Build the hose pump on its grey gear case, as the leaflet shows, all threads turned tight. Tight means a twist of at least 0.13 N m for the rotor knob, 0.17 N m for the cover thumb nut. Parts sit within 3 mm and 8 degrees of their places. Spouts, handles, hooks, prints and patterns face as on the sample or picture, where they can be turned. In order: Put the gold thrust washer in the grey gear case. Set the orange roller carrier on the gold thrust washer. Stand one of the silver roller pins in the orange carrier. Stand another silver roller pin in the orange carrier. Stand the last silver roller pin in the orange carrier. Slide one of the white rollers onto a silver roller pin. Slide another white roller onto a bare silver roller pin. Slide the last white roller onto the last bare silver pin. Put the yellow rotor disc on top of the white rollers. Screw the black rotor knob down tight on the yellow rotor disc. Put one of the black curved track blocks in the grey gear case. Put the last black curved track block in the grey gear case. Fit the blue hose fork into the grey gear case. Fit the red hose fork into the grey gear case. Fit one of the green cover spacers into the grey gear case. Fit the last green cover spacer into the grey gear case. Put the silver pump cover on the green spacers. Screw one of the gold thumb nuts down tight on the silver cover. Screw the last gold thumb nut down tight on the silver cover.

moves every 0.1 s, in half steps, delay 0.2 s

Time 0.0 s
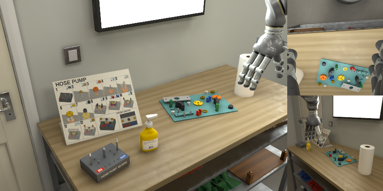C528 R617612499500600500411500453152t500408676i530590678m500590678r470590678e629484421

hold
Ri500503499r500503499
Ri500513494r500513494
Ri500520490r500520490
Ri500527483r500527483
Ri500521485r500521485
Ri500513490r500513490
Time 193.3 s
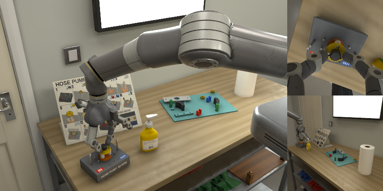C528 R462652446500600500552500585029t500473676i530623658m500525679r470623658e531542388

R500498500500398500500
R502500499500396500500
R501500502500396500500
R501498502500396500500e505478534
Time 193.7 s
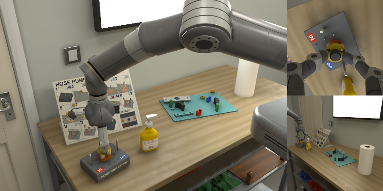C528 R462652446500600500466500594029t500473676i530624657m500525679r470624657e532535395

R500498500500396500500
R502500499500396500500
R502500501499398498500
R501498502499398498500e503486534
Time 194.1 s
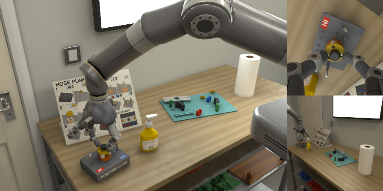C528 R462652446500600500408499540029t500473676i530625657m500525679r470624657e534530403

R500500500500396500500
R499500498500396500500
R500498500500398500500
R501498502500396500500e506492536
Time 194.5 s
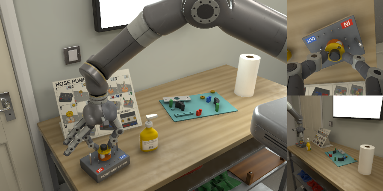C528 R462652446500600500408500462029t500473676i530625657m500525679r470624657e535526411

R501500502500396500500
R502500499500396500500
R502500499500404500500
R500500500500442500500
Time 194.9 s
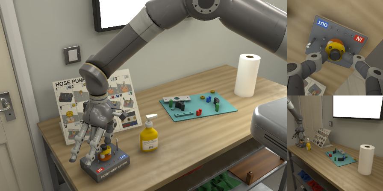C528 R462652446500600500463500407029t500473676i530625657m500525679r470624657e537523420

R500500500500482500500
hold
hold
hold
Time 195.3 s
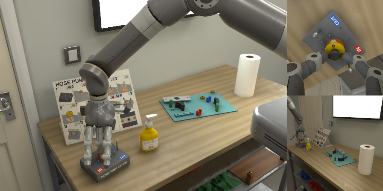C528 R462652446500600500499500400029t500473676i530625657m500525679r470624657e538522425

hold
R500500500500504500500t500505500m500494500
R500500500500508500500e497502490
R500500500500512500500t500505500m500494500
R500500500500522500500t500505500m500499499
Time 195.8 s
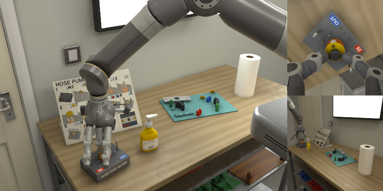C528 R462652446500600500496500400024t500475676i530625657m500523679r470624657e538523425

R502500501500556500500t500504498i500499501m500493497r500499501
R502500499500588500500t500507497i500494505m500487495r500496504
R499500498500602500500t500510496i500493506m500481493r500493506e491508461
R500498500500604500500i500492506r500492506
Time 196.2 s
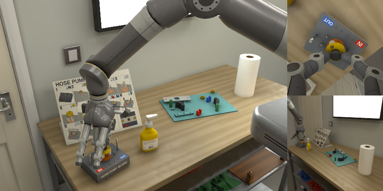C528 R462652447500600500465500406020t500478676i530624657m500521678r470624657e537523422

R500498500500604500500i500492506m500483494r500492506
R500498500500604500500i500492506r500492506e493514460
R502498499500604500500i500492505r500492505
R502500499501604502500i500492505r500492505
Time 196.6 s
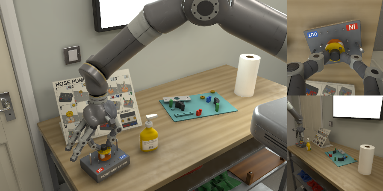C528 R462652446500600500408500460019t500478676i530614665m500520678r470615665e535525414

R502498499501604502500i500492505r500492505e495516458
R502498499500604500500i500492505r500492505
R500500500500604500500i500492504r500492505
R500500500500604500500i500493504r500492504
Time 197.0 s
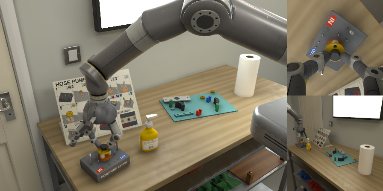C528 R462652446500600500404500529019t500478676i530606671m500520678r470606670e534528405

R500498500500602500500i500494503e494526464
R500500500500602500500
R500500500501604502500
R502500499501604502500e496530464
